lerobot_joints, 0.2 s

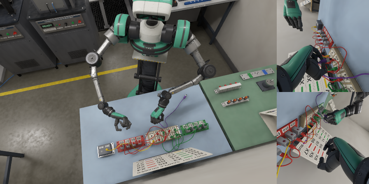R joints 72 35 -95 63 13 34 -22, 663 -64 1046, 90 41 -17, -41 91 1, 15, tips 17 26 107, 17 68 108, 6 43 74, -10 40 66, -21 39 59. L joints 48 48 -69 107 16 -49 1, 549 155 973, 57 39 -72, -55 83 2, 3, tips 18 -34 106, 19 -57 107, 6 -45 62, -10 -43 55, -22 -42 50. Torso joints 382. Base. Camera 865 102 2021, -46 -12 -88, -20 98 -3
{"right_j1.pos": 71.7, "right_j2.pos": 34.8, "right_j3.pos": -95.4, "right_j4.pos": 62.7, "right_j5.pos": 13.2, "right_j6.pos": 33.9, "right_j7.pos": -22.3, "right_grip.pos": 15, "right_thumb_x.pos": 16.7, "right_thumb_y.pos": 25.9, "right_thumb_z.pos": 106.7, "right_index_x.pos": 17.1, "right_index_y.pos": 67.9, "right_index_z.pos": 108.0, "right_middle_x.pos": 6.2, "right_middle_y.pos": 43.1, "right_middle_z.pos": 73.8, "right_ring_x.pos": -10.0, "right_ring_y.pos": 40.4, "right_ring_z.pos": 65.8, "right_little_x.pos": -21.3, "right_little_y.pos": 38.8, "right_little_z.pos": 59.5, "left_j1.pos": 48.0, "left_j2.pos": 48.4, "left_j3.pos": -69.2, "left_j4.pos": 106.8, "left_j5.pos": 15.8, "left_j6.pos": -49.2, "left_j7.pos": 0.9, "left_grip.pos": 3, "left_thumb_x.pos": 17.9, "left_thumb_y.pos": -33.8, "left_thumb_z.pos": 105.9, "left_index_x.pos": 18.6, "left_index_y.pos": -57.3, "left_index_z.pos": 107.2, "left_middle_x.pos": 6.2, "left_middle_y.pos": -45.3, "left_middle_z.pos": 62.4, "left_ring_x.pos": -10.1, "left_ring_y.pos": -43.5, "left_ring_z.pos": 55.4, "left_little_x.pos": -22.0, "left_little_y.pos": -42.1, "left_little_z.pos": 50.4, "t1.pos": 381.5, "forward.pos": 0.0, "left.pos": 0.0, "turn_left.pos": 0.0}

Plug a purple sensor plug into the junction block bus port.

{"right_j1.pos": 71.7, "right_j2.pos": 34.9, "right_j3.pos": -95.4, "right_j4.pos": 62.7, "right_j5.pos": 13.2, "right_j6.pos": 34.0, "right_j7.pos": -22.4, "right_grip.pos": 15, "right_thumb_x.pos": 16.7, "right_thumb_y.pos": 25.9, "right_thumb_z.pos": 106.7, "right_index_x.pos": 16.8, "right_index_y.pos": 67.8, "right_index_z.pos": 108.0, "right_middle_x.pos": 6.2, "right_middle_y.pos": 43.1, "right_middle_z.pos": 73.8, "right_ring_x.pos": -10.0, "right_ring_y.pos": 40.3, "right_ring_z.pos": 65.5, "right_little_x.pos": -21.1, "right_little_y.pos": 38.8, "right_little_z.pos": 59.4, "left_j1.pos": 46.4, "left_j2.pos": 31.3, "left_j3.pos": -69.3, "left_j4.pos": 90.7, "left_j5.pos": -6.8, "left_j6.pos": -58.9, "left_j7.pos": 10.4, "left_grip.pos": 0, "left_thumb_x.pos": 19.0, "left_thumb_y.pos": -45.5, "left_thumb_z.pos": 100.1, "left_index_x.pos": 21.4, "left_index_y.pos": -45.6, "left_index_z.pos": 99.8, "left_middle_x.pos": 6.2, "left_middle_y.pos": -45.3, "left_middle_z.pos": 62.4, "left_ring_x.pos": -10.3, "left_ring_y.pos": -43.8, "left_ring_z.pos": 55.2, "left_little_x.pos": -21.4, "left_little_y.pos": -41.6, "left_little_z.pos": 50.7, "t1.pos": 381.6, "forward.pos": 0.1, "left.pos": 0.0, "turn_left.pos": 0.0}
